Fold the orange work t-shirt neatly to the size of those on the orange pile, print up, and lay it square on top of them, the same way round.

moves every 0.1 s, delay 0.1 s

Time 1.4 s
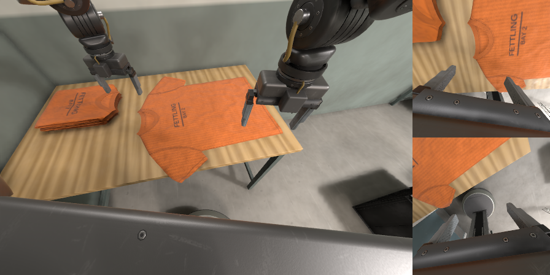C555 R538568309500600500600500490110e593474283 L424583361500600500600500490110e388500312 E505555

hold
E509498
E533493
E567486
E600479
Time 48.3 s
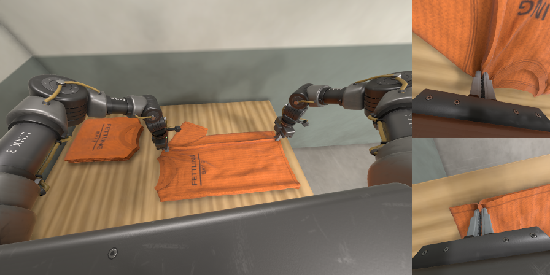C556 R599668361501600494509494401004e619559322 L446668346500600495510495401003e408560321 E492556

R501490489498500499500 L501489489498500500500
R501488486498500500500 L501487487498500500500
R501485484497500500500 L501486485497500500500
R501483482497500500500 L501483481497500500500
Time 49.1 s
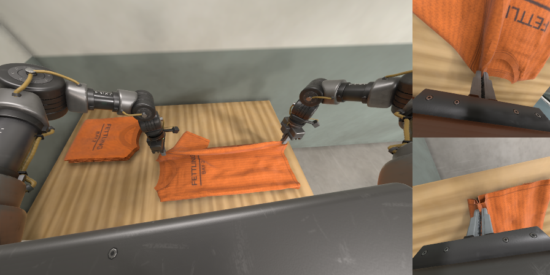C556 R600656348501599488510488401004e627552316 L447656333501599488510488401003e401553319 E492556

R502480479496500499500 L502480479496500500500
R502481479497500500500 L502481479497500500500
R501480479497500500500 L501481479497500500500
R502480479496500500500 L501480479496500500500
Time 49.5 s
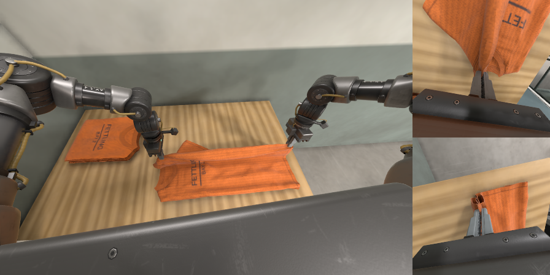C556 R601649339502599484509484402004e632548312 L447649324501599484510484402003e399547318 E492556

R502480479496500500500 L501480479496500499500
R502480479497500500500 L501480479496500499500
R502480479497500499500 L501480479496500500500
R502480479496500499500 L502480479496500500500
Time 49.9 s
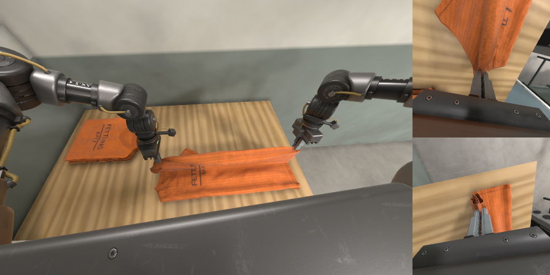C556 R602640330502598480509480403004e636545306 L448640315502598479510479403003e395542317 E492556

R502480479496500500500e505487491 L501480479497500500500
R501481479496500500500e507484490 L501480479497500500500
R501480479496501499500e507487490 L501480479496500500500
R502480478496500499500e507491489 L501480479496500500500
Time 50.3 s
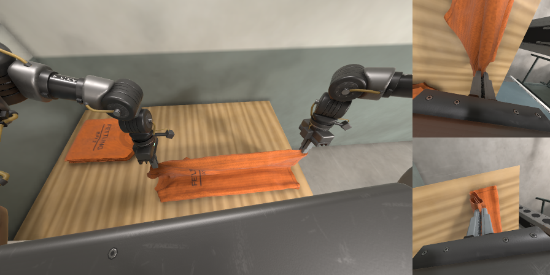C556 R602632322502597475509475404004e639540302 L449632307502597475510475404003e393537316 E492556

R502480479497500500500e506490488 L502480479497500500500
R502481479497500500500e507490487 L502480479497500500500
R502480479496500500500e506487488 L502480479496500499500
R501482480496500500500e502484491 L501482480496500499500
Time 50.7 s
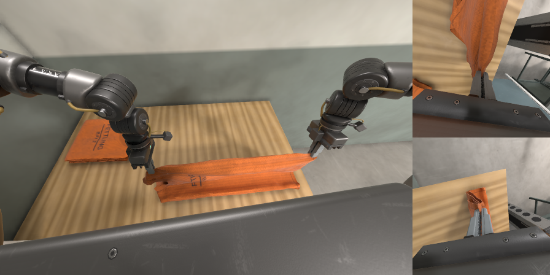C556 R603624313503596471509471405004e642536296 L449623298502596471510471405003e392532314 E492556

R501484483497500499500e502485492 L500484483497500500500
R501486486497500499500e502488493 L500487486497501500500
R501489488e501490494 L501489488
R501492491498500500500e500492496 L501491491498500500500
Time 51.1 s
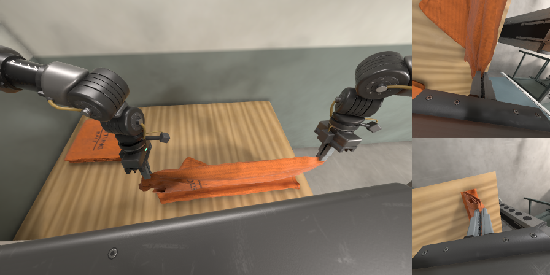C556 R604617306503594467509467406004e644530292 L450617291503594467509467406003e391527312 E492556

R501494494e501494496 L501493494
R500496496 L500497497
L500499499
hold
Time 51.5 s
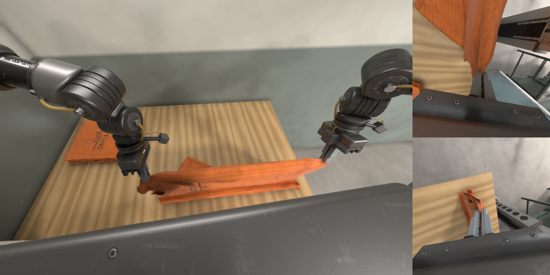C556 R604615304503594466509466406004e644528290 L450615289503594466509466406003e391525312 E492556

hold
hold
hold
hold
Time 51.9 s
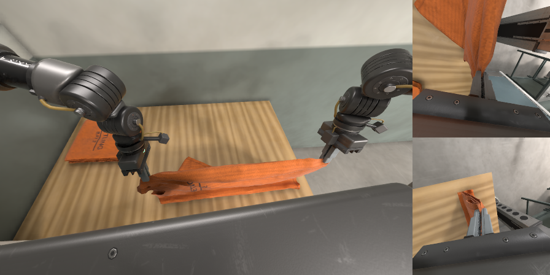C556 R604615304503594466509466406004e644527290 L450615289503594466509466406003e391525312 E492556

hold
hold
hold
hold
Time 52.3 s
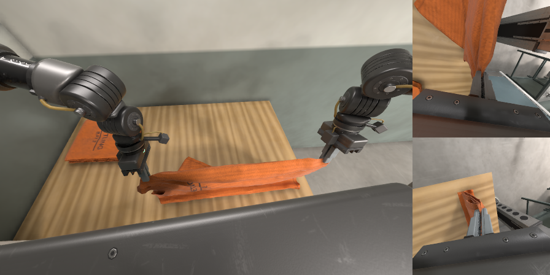C556 R604615304503594466509466406004e644527290 L450615289503594466509466406003e391525312 E492556

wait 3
R500501502 L500502501
R500504503 L500504502
R500506505 L499506504
R500508506 L499508506
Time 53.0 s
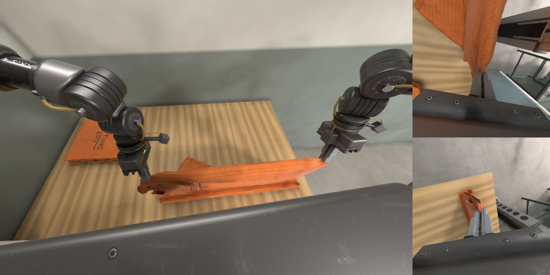C556 R604616305503594466509466406004e644528291 L450616289503594466509466406003e391526312 E492556

R500509508 L499510508
R500511509 L499511509
R499513511 L499513510
R499515512499500500500 L499515512
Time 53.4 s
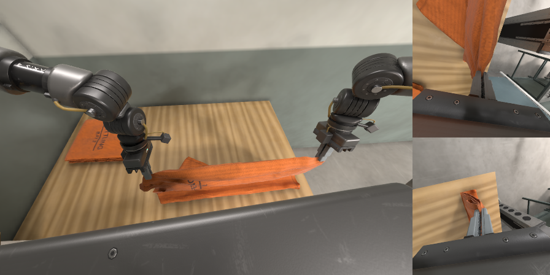C556 R604620308503594466509466406004e642528294 L450620292503594466509466406003e391529313 E492556

R499516514 L499516513e503509504
R499516515 L499516515499500500500e504509504
R499516516 L498517515e503509504
R499517516 L498517515e503511504
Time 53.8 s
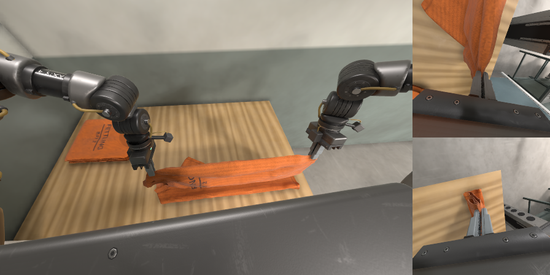C556 R603627313503594465509465407004e638530301 L450626298503594465509465407003e393534315 E492556

R499516516e491512514 L499516516500500500500
R498516516499500500500e491514514 L499517516
R499516516 L498517516
R499516517 L498516516500500500500
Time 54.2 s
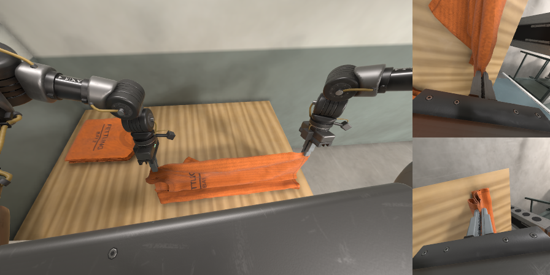C556 R603633320503593464509464407004e634534307 L449633305503593464509464407003e395539316 E492556

R498516517e489511514 L498516516
R498516517e491515512 L498516516
R499516516500499500500e490515512 L498516517499500500500
R499516516e488510513 L499515517
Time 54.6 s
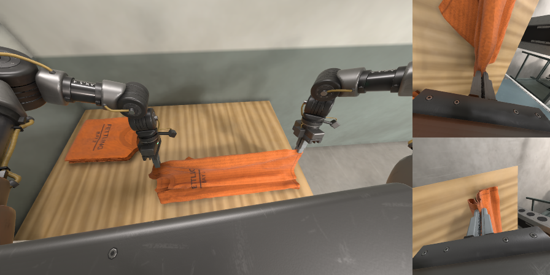C556 R602640327503593464509464407004e630539313 L448640312503593464509464407003e397543318 E492556

R498515517499500500500e485509515 L499515517
R498515517 L498516517
R498515518 L498516517
R498516518 L498515517500500500500
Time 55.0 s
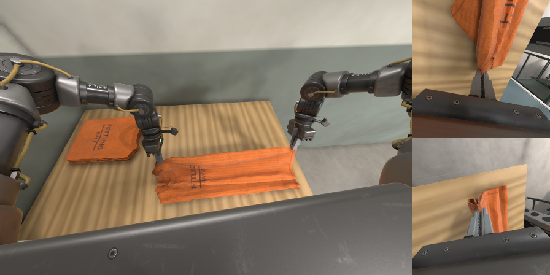C556 R602647334503593463509463408004e624543319 L448647319503593463509463408003e401548319 E492556

R499516517 L498515516
R499515517e487517510 L499515517499500500500
R498515517499500500500e484520512 L499516517
R498515517e480516513 L498516517499500500500
